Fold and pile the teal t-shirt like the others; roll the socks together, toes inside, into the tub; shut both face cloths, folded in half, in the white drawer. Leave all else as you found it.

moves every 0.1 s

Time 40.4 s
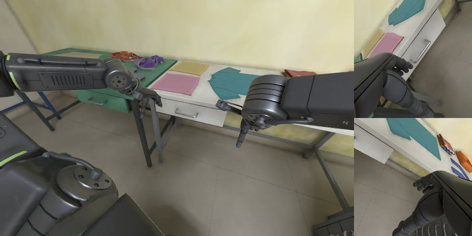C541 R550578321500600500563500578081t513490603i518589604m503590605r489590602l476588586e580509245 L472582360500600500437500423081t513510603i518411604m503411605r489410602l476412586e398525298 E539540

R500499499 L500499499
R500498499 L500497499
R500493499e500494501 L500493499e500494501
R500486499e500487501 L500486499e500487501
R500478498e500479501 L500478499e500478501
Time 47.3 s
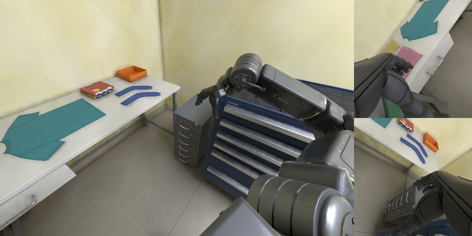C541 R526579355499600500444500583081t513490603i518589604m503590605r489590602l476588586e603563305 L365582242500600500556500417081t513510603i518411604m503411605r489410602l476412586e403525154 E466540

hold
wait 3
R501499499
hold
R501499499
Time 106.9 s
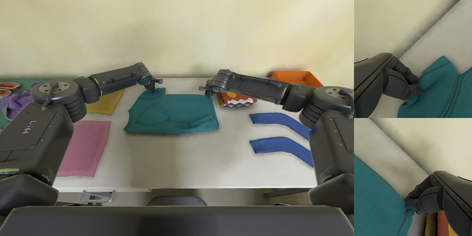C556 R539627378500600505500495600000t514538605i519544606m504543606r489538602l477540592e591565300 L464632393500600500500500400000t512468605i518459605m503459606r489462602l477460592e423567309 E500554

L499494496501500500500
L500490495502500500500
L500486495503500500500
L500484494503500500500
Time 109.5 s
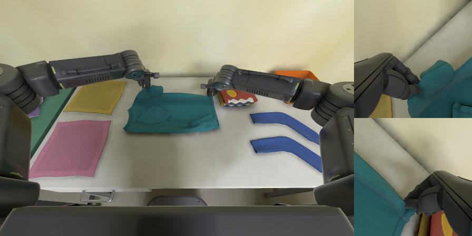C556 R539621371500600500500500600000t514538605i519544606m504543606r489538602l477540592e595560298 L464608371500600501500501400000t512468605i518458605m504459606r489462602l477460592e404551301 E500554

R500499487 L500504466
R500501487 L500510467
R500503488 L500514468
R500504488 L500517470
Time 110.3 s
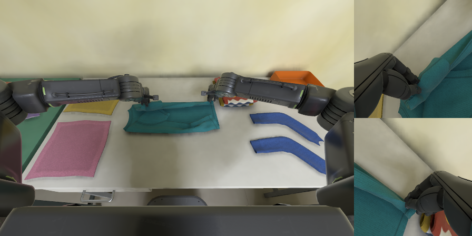C556 R539624364500600500500500600000t514538605i519544606m504543606r489538602l477540592e599562295 L464618352500600500500500400000t512468605i518458605m504459606r489462602l477460592e397556296 E500554

R500506492 L500520483
R500505493 L500518485
R500505494 L500517487
R500505495 L500515489
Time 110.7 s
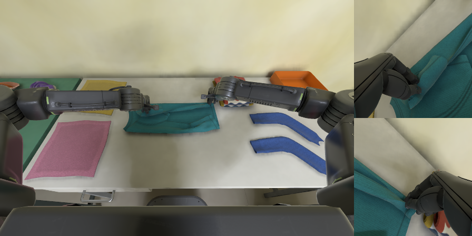C556 R539626362500600500500500600000t514538605i519544606m504543606r489538602l477540592e599563295 L464624347500600500500500400000t512468605i518458605m504459606r489462602l477460592e396559295 E500554

R500504496 L500513491
hold
L500504497
hold
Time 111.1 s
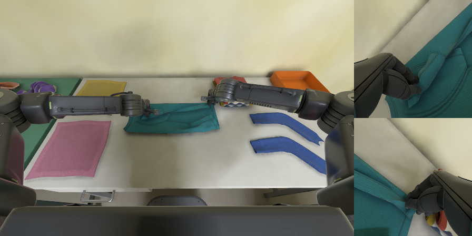C556 R539627361500600500500500600000t514538605i519544606m504543606r489538602l477540592e599563294 L464628345500600500500500400000t512468605i518458605m504459606r489462602l477460592e396561295 E500554

hold
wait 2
R500500498499500500500t504533479i496478489m500490494r500502500l499502500 L500499498t506465480i497519490m501510494r500498500l499498500
R500500497t501513492i498493496m499501497r500507500l498508501 L500499497499500500500t503484492i499504497m500498497r500493500l498492501
R500500496498500500500t499490499i499509499m499512500r499514500l499516501 L500500496498500500500t501506499i500488500m500487500r499485501l498483501
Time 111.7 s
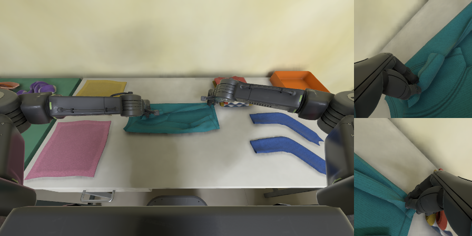C556 R539627361500600499500501600000t514538604i519545606m504543605r489540602l476542592e599563294 L464628345500600500500500400000t512467604i518458606m502458606r489460602l476458592e396561295 E500554

R500500495498500500500t499482500i499514500m499514500r500515500l500518500 L500500495t501513500i499484500m500484500r500484500l500484500
R500500495497500500500t500479501i499514499m500515501l501512499 L500500495498500500500t501517501i499483499m501485500r501489500
Rt500486501i499509499m500508500r501509500l501506499 Lt500512501i499490500r501492500l501494499
R499500496497500500500t500495500i499502499m500502500 L500499496498500500500t500504500i500497500m501497499r500495500l501496500
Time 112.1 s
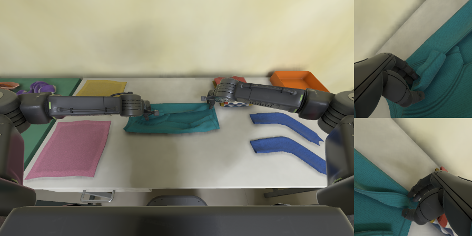C556 R539627359500600497500503600023t513522604i518558606m503558605r489554602l476558592e600563294 L464628344500600498500498400024t513479604i517442605m503442605r490445602l476443592e396561295 E500554

R499500496t500501500i500499500 L500499496498500500500
R500500496498500500500t500501500r500501500l500501500 L500500495t500499500m500501500r500498500
R500500496498500500500 L500500496498500500500
hold
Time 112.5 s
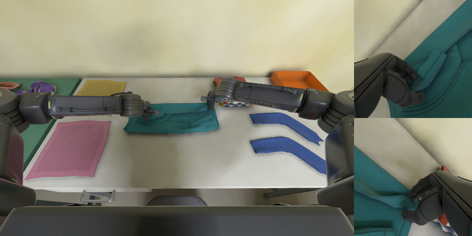C556 R539627358500600494500506600025t513520604i518558605m503558605r490558602l477560592e600563294 L464628342500600496500496400027t513481604i518441605m504441605r490441602l477439592e395561295 E500554

L500499498
R500499498
hold
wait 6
R500500497499500500500 L500499496
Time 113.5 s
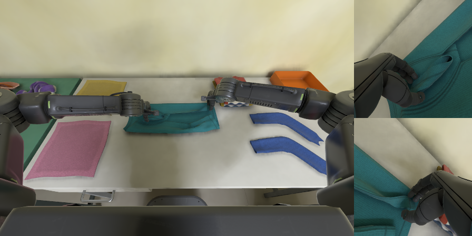C556 R539627358500600493500507600025t513520604i518558605m503558605r490558602l476560592e600563294 L464628342500600495500495400027t513480604i518441605m504441605r490441602l477439592e395561295 E500554

R500500494498500500500 L500499493499500500500
R500500491497500500500 L501499490498500500500
R500500490496500500500 L501499488
R500500488 L501499487498500500500
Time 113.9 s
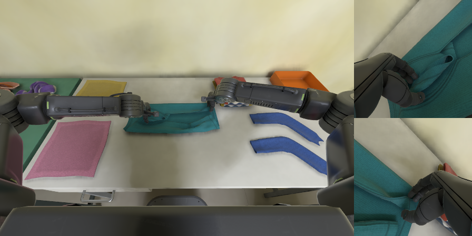C556 R539628356500600490500510600025t513520604i518558605m503558605r490558602l476560592e600563294 L464628340500600493500493400027t513480604i518441605m504441605r490441602l477439592e395561294 E500554

R500499487497500500500e502495499 L501499486
R500499485 L501499485
R500499484 L500499483499500500500
R500498482 L500499482
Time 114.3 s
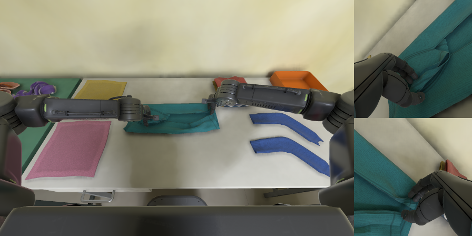C556 R539628351500599488500512599025t513520604i518558605m503558605r490558602l476560592e601562293 L464628335500600492500492400027t513480604i518441605m504441605r490441602l477439592e394561293 E500554

R500496482 L500498481e496498497
R500494482 L500497482e497496498
R500492483 L499495482501500500500e497493498
R500491484501500500500 L499493483502500500500e498490499
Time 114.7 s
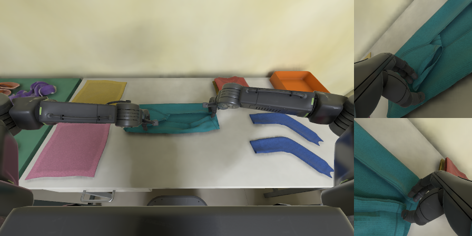C556 R539627346500599488500512599025t513520604i518558605m503558605r490558602l476560592e604562291 L464627330500600492500492400027t513480604i518441605m504441605r490441602l477439592e393561292 E500554

R501489486502500500500 L499492485503500500500e497489499
R502489489503500500500 L499490487e496487499
R502488492503500500500 L498489490502500500500e496488498
R503488494504500500500 L498487492502500500500e496487498
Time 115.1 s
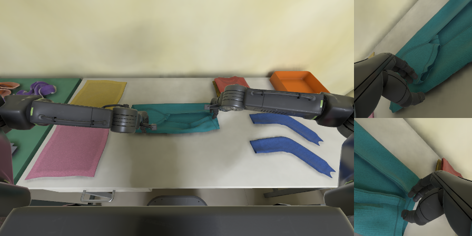C556 R540623342500600491500509600025t513520604i518558605m503558605r490558602l476560592e606560289 L464624325500600495500495400027t513480604i518441605m504441605r490441602l477439592e392557292 E500554

R504487496504500500500 L497487495502500500500e497487498
R504487497504500500500 L497486497502500500500e498486499
R505487499504500500500 L497486498502500500500e498485498
R505488500 L497486499502500500500e500483499
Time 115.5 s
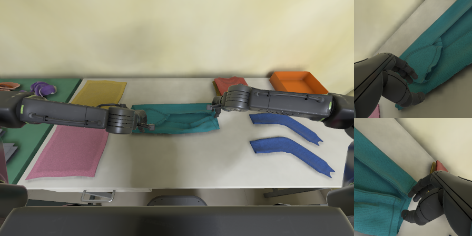C556 R541619341500600495500505600025t513520604i518558605m503558605r490558602l476560592e608559287 L463620324500600497500497400027t513480604i518441605m504441605r490441602l477439592e391553291 E500554

R505488500503500500500 L497487500502500500500e498485498
R505489500503500500500 L497487501502500500500e500488498
R504490500503500500500 L498488501
R503493500 L499491501
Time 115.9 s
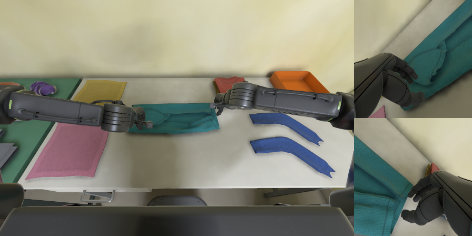C556 R542616342500600498500502600025t513520604i518558605m503558605r490558602l476560592e610558285 L462616325500600499500499400027t513480604i518441605m504441605r490441602l477439592e390548290 E500554

L499495500
hold
L500499499501500500500
L500500499
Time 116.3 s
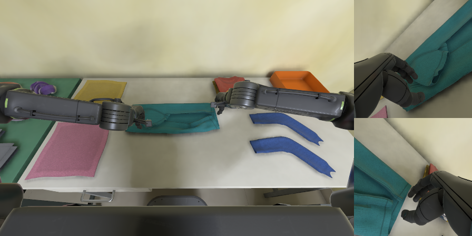C556 R543615342500600499500501600025t513520604i518558605m503558605r490558602l476560592e610557284 L462615325500600500500500400027t513480604i518441605m504441605r490441602l477439592e390547290 E500554

hold
hold
hold
R493498498501496500500t500496500i500504500m500504500r500504500l500504500 L497498502500503500500t500503500i500497500m500496500r500496500l500496500
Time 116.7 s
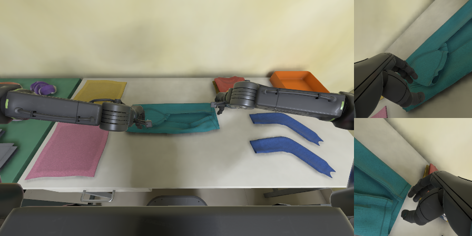C556 R543615342500600499500501600025t513520604i518558605m503558605r490558602l476560592e610557284 L462615325500600500500500400027t513480604i518441605m504441605r490441602l477439592e390547290 E500554

R486497497501492500500 L495498504500507500500
R479497496501488500500 L493497506500510500500t500503500m500497500
R476496496500487500500 L492497507500511500500
R474496496500485500500 L491497508500512500500
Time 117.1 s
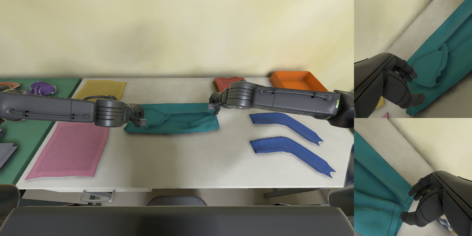C556 R537614341500600500488500599033t513517604i518562605m503562605r490562602l476564592e609558286 L460614327500600500489500401033t513483604i518438605m503438605r490437602l477436592e387547287 E500554

R474495496500485500500 L491496509500513500500
R472495495500483500500 L490496509500514500500
R471495495500483500500e487496513 L490496510500515500500
R469496494500482500500e486495514 L489497510501515500500
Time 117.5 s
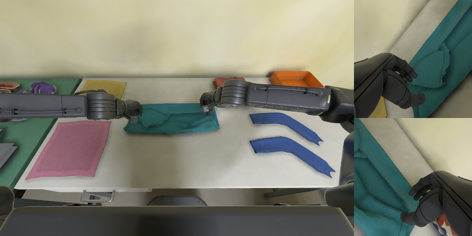C556 R527613340500600500469500595033t513516604i518562605m503562605r490562602l476564592e605557290 L456613330500600500473500404033t513483604i518438605m503438605r490437602l477435592e383546282 E500554

R468496494500482500500 L489497511501515500500
R466496494500481501500 L489498511500516500500
R465495494500480501500 L490497511500517500500
R464495493500479501500 L490498512500517500500
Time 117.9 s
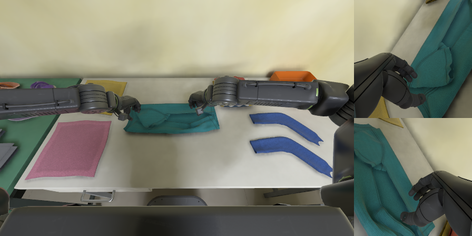C556 R516611338500600500449500586033t513516604i518562605m503562605r490562602l476564592e600556295 L453613334500600500456500410033t513483604i518438605m503438605r490437602l477435592e381545278 E500554

R464496493500479500500 L490499512500517500500
R463496493500479500500 L490499513500517500500
R462496493500479500500e476495517 L490500513500518500500e499500499
R461496493500479501500e474494517 L490500513500518500500
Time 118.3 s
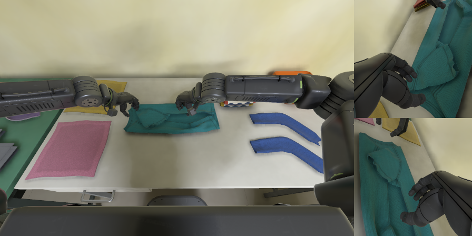C556 R504610336501600500430501572033t513516604i518562605m503562605r490562602l476564592e593555300 L450613339500600499439499421033t513483604i518438605m503438605r490437602l477435592e380544276 E500554

R460497492500478501500 L491501513501518500500
R460498492500480501500 L492502513501518500500
R460498492500481501500 L493503513501518500500
R460499492500483501500 L494504514501518500500
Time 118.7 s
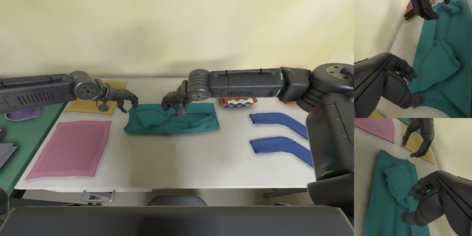C556 R491610334500600500416501554033t513516604i518562605m503562605r490562602l476564592e584554305 L447614343500600500424500435033t513483604i518438605m503438605r490437602l477435592e381545277 E500554

R460500491501483501500 L494505514500518500500
R460501491501484500500 L495506513500518500500
R460502492501484500500e463500512 L496506513500517500500
R460504492500484500500 L496507513501517500500e510511515
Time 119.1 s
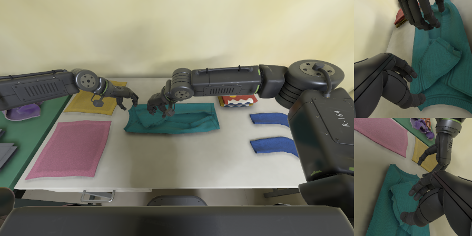C556 R477610332501600500407500537033t513516604i518562605m503562605r490562602l476564592e573554310 L445616348500600499413499451033t513483604i518438605m503438605r490437602l477435592e383548281 E500554

R460505493500484501500 L497507512501516500500
R461507493500485501500 L497508512501516500500
R462509494500485501500 L498509512500515500500
R464512494500486501500 L498509512500515500500
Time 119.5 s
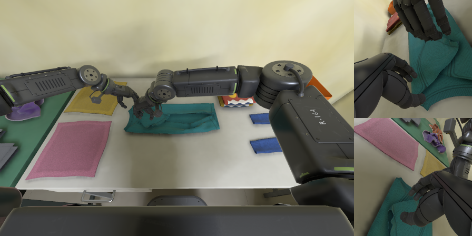C556 R464613330500600500402500520033t513516604i518562605m503562605r490562602l476564592e561557312 L444619352500600500405500467033t513483604i518438605m503438605r490437602l477435592e386552285 E500554

R465513495500487501500 L499509512500514500500
R467515495500488501500 L499509511500514500500
R468515496501490500500 L499508510500513500500
R470517496501492500500 L499507510501513500500
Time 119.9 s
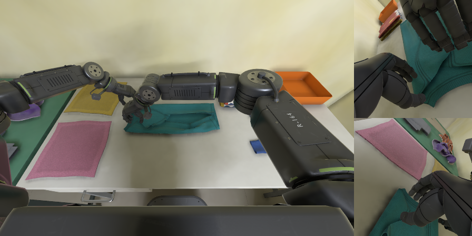C556 R453618329500600500400500507033t513516604i518562605m503562605r490562602l476564592e549562312 L443622356500600499402500483033t513483604i518438605m503438605r490437602l477435592e391556290 E500554

R471517497501494500500 L499507509501512500500
R473517497500495501500e469523493 L499507509501511500500
R477515498500496501500e473523492 L500507507500509501500
R484510498 L500504505500506501500
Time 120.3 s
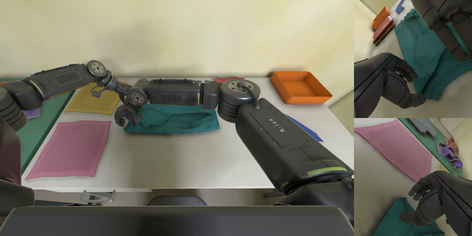C556 R444624328500600499400500501033t513516604i518562605m503562605r490562602l476564592e539568310 L443625360500600500400500495033t513483604i518438605m503438605r490437602l477435592e395559294 E500554

hold
R498501499
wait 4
R502499499 L502499499
hold
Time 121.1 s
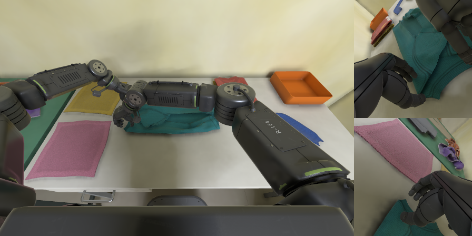C556 R443625328500600500400500500033t513516604i518562605m503562605r490562602l476564592e537570310 L443625360500600500400500497033t513483604i518438605m503438605r490437602l477435592e397560295 E500554

hold
L502499499
hold
hold
R503504499 L502504499
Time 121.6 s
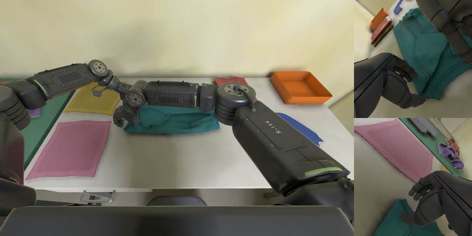C556 R443625328500600500400500500033t513516604i518562605m503562605r490562602l476564592e537570310 L443625360500600500400500497033t513483604i518438605m503438605r490437602l477435592e397560295 E500554

R504509499e502512497 L503508499
R506513499e502516496 L504513499e505505505
R506514500e502517496 L504514499
R507515500e503515496 L504514499
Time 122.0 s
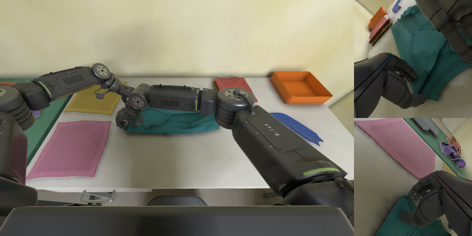C556 R444629329500600500400500500033t513516604i518562605m503562605r490562602l476564592e538574309 L444629360500600500400500497033t513483604i518438605m503438605r490437602l477435592e398561296 E500554

R506514499 L504513499
R505510499 L504509498
hold
hold
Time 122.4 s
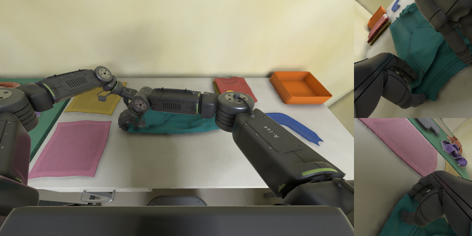C556 R445632329500600500400500500032t512518604i518562605m503562605r490562602l476564592e538577309 L445631360500600500400500496032t513483604i517440605m503439604r490437602l477435592e399562297 E500554

Li500498500m500498501
Rt501498501m501501500
Li501497500
Rt500503501i500495500m500495500r500495500l500495500 Lt500495500i500503501m500503501r500505500l500503500
R502502500t500504500m500495500 L502502499
R504502499i500495500r500495500 L503502499m500504501r500505500
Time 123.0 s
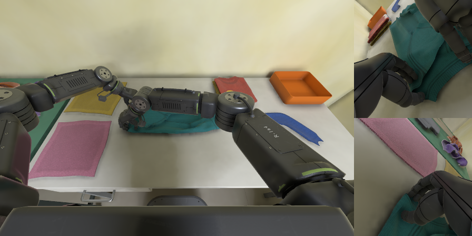C556 R445631329500600500400500500026t512519604i518558605m503558605r490558602l476560592e538576309 L445631361500600500400500496025t513480604i517442605m503442605r490441602l477438592e399563297 E500554

R504502500t500505500i500495500m500495500r500495500l501495500 L503503499t500496500i500505500m500504500r500505500l500503500
R504502499i500495500m500495500r500495500l501495500 L503503499t500496500i500505500m500504500r500505500l500504500
R504502499t500503500i500495500m500495500r500495500l500495500 L503503499i500505500m500504500r500505500
R504502499t500504500i500495500m500495500r500495500l500495500 L503503499t500496500i500505500m500504501r500506500l500505499
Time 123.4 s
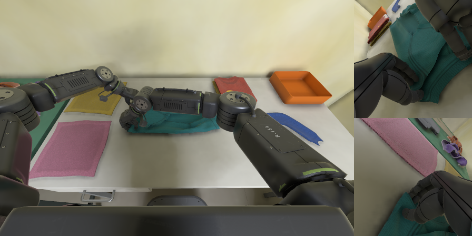C556 R446631329500600500400500500017t512524604i518553605m504554605r490553602l477554592e539577309 L446631361500600500400500496017t513476604i517447605m503446605r490447602l477442592e399563297 E500554

R504502500t500504500i500495500m500495500r500495500l500495500 L503503499t500496500i501505500m500504501r500506500l500505499
R505502500i500494500m500495500r500495500l500494500 L503503499t500496500i501505500m500504501r500506500l500506500
R505502500t500504500i500494500m500494500r500494500l500494500 L503503499t500496500i500505500m500504500r500506500l500505500
Rt500504500i500494499m500494499r500494500l500494500 L503503499t500496500i500505500m500504500r500506500l500505500
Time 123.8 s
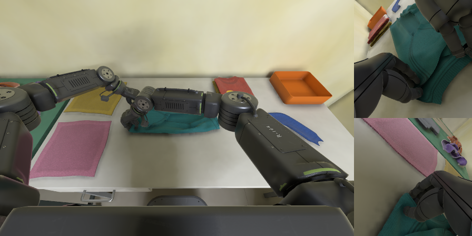C556 R448631329500600500400500500008t512528604i518547606m503549606r490546603l477548592e541577309 L448631361500600500400500496007t513472604i518453605m503452605r490454603l477448592e399563298 E500554

Rt500504500i500493499m500494499r500494500l500494500 Lt500496500i500505500m500504500r500506500l500505500
Rt500504500i500493499m500494499r500494500l500494500 Lt500495500i500505500m500504501r500506500l500505500
Rt500505500m500494500r500494500l500495500 Lt500495500i500505500m500504501r500505499l500505500
Rt500506500i499493498m500494500 Lt500494499i500506498m500504500l501505500
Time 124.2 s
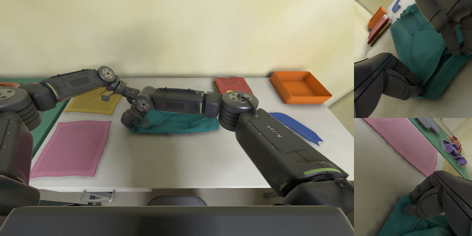C556 R448631329500600500400500500002t512529605i518543606m503544606r489540603l476541592e541577309 L448631361500600500400500497001t513469605i518457606m503456605r490461602l476454592e400563298 E500554

Rt500502499m500494499 Lt500493499m500505500l501505500
Rt501511497i499493498m500496498 Lt500494499i500502500m500501500r500501500l501505500
Rt503527488i498485493m501491495 Lt502481493i499509497m500504498l500504500
Rt506540478i497478488m502488493 Lt504466482i498517492m501508495
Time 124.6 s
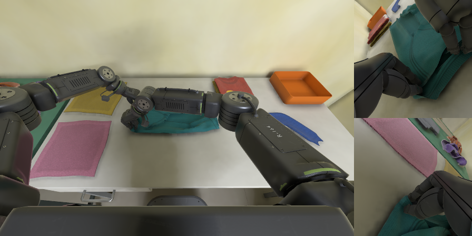C556 R448631329500600500400500500000t512529605i518541605m503542606r489538603l476540592e541577309 L448631361500600500400500497000t513468605i518458606m503457605r490462602l477460592e400563298 E500554

Rt506542474i497477486m502487492 Lt506458473i497523487m501511493
R501503499i496477487 Lm501511494
Rm503489493
hold
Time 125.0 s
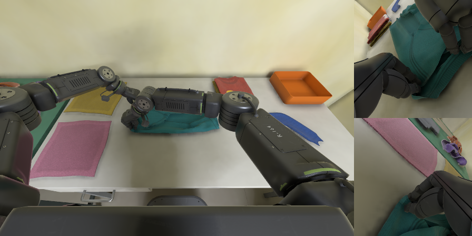C556 R448631329500600500400500500000t513531605i519542606m502541605r489538603l476540592e541577309 L448631361500600500400500496000t512465604i518457606m502459604r490462602l477460592e400563298 E500554

R500500499t506540475i496476486m502488493 L499500499t507462475
R500496499 L498496499
R499492499 L498493499
R499489499 L498489499
R499487498 L499486499
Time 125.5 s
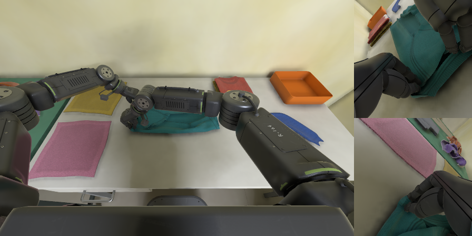C556 R448629329500600500400500500000t512532605i518542606m504542606r489538603l476540592e542576309 L447630360500600500400500496000t511465604i518457606m502459604r490462602l477460592e399562297 E500554

R499486498 L499485498
R499489499 L499488499
R499493499
R500497499
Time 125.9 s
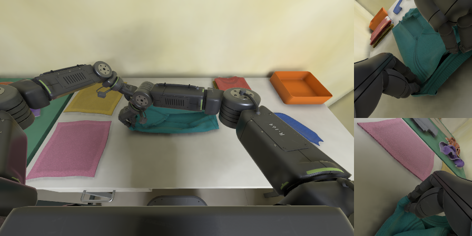C556 R447626329500600500400500500000t512532605i518542606m504542606r489538603l476540592e541574309 L447626360500600500400500496000t511465604i518457606m502459604r490462602l477460592e398560296 E500554

L501499499
hold
hold
R496499499 L496499498
R491499499 L491499498
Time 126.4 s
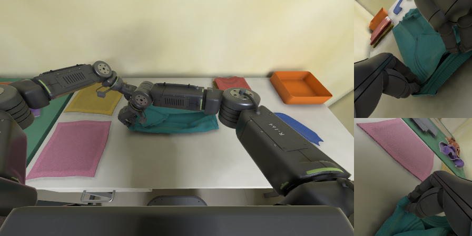C556 R447626329500600500400500500000t512532605i518542606m504542606r489538603l476540592e541574309 L446626360500600500400500497000t511465604i518457606m502459604r490462602l477460592e398560296 E500554

R487499498 L487499499
R486499499 L485499499
R486499499 L485499499e498500499
R486499499 L486499499e499499500
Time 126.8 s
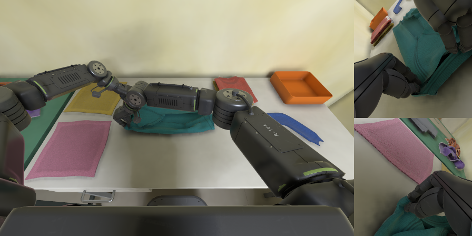C556 R442626329500600500400500500000t512532605i518542606m504542606r489538603l476540592e536574308 L441626360500600500400500496000t511465604i518457606m502459604r490462602l477460592e396560295 E500554

R486500498 L486499499
R486500498 L486499499
R486500498 L486500499
R487499499501500500500 L487500499
